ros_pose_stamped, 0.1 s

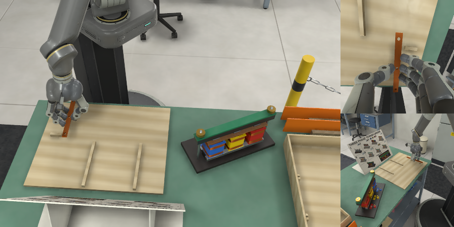R 264 -381 864, -6 -8 -100, -71 -70 10, 10, tips 0 -18 175, 30 15 178, 0 15 178, -30 15 178. Base. Camera 1080 -723 1795, -46 48 -75, 72 70 1
pose: {position: {x: 0.2641, y: -0.3808, z: 0.8645}, orientation: {x: 0.921, y: -0.385, z: -0.013, w: 0.048}}
gripper: {position: 0.0096}
thumb: {thumb_x: 0.0000, thumb_y: -0.0178, thumb_z: 0.1745}
index: {index_x: 0.0303, index_y: 0.0154, index_z: 0.1776}
middle: {middle_x: 0.0000, middle_y: 0.0151, middle_z: 0.1780}
ring: {ring_x: -0.0303, ring_y: 0.0150, ring_z: 0.1777}
base: {forward: 0.0000, left: 0.0000, turn_left: 0.000}

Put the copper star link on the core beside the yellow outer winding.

pose: {position: {x: 0.2994, y: -0.3464, z: 0.8702}, orientation: {x: 0.948, y: -0.315, z: -0.002, w: 0.042}}
gripper: {position: 0.0000}
thumb: {thumb_x: 0.0000, thumb_y: 0.0083, thumb_z: 0.1618}
index: {index_x: 0.0303, index_y: 0.0003, index_z: 0.1713}
middle: {middle_x: 0.0000, middle_y: -0.0011, middle_z: 0.1709}
ring: {ring_x: -0.0303, ring_y: -0.0002, ring_z: 0.1714}
base: {forward: -0.0001, left: 0.0000, turn_left: 0.000}
